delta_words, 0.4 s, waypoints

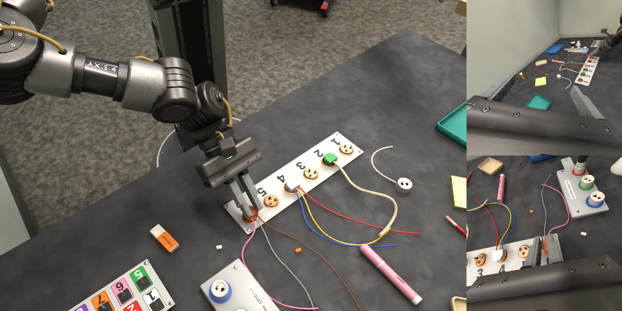R 17 581 348, 43 70 -58, -80 0 -60, 13. L 472 349 704, -23 29 -93, -84 43 34, 110. Base. Camera 625, -2 78 63, 100 3 0

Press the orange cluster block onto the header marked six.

R down 22 near 2 tipaway 1 L right 1 down 1 near 2 tipaway 0 B500500500
